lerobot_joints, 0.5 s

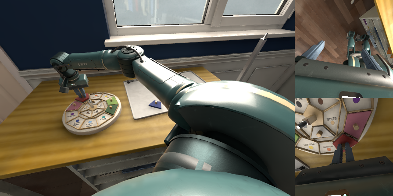R joints 93 22 -102 50 -91 78 -117, 655 -229 62, 17 -11 -98, 56 83 0, 10. L joints 12 140 24 100 -32 108 -154, 276 312 423, 0 0 -100, 0 -100 0, 110. Torso joints 373. Base. Head -52 40. Camera 81 -67 446, 47 -60 -64, -79 -61 0
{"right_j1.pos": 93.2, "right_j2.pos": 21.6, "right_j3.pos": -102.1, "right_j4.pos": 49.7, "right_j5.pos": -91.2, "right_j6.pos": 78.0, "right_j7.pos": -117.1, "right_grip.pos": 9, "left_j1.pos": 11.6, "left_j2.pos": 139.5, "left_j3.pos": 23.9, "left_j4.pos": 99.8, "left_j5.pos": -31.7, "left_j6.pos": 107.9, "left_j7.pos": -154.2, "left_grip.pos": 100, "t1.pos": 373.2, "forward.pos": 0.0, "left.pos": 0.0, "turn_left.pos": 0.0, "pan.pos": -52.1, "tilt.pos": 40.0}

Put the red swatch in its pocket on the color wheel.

{"right_j1.pos": 92.0, "right_j2.pos": 21.3, "right_j3.pos": -102.3, "right_j4.pos": 49.2, "right_j5.pos": -91.6, "right_j6.pos": 76.8, "right_j7.pos": -117.1, "right_grip.pos": 0, "left_j1.pos": 11.6, "left_j2.pos": 139.5, "left_j3.pos": 23.9, "left_j4.pos": 99.8, "left_j5.pos": -31.7, "left_j6.pos": 107.9, "left_j7.pos": -154.2, "left_grip.pos": 100, "t1.pos": 373.1, "forward.pos": -0.1, "left.pos": -0.1, "turn_left.pos": 0.0, "pan.pos": -52.0, "tilt.pos": 40.0}
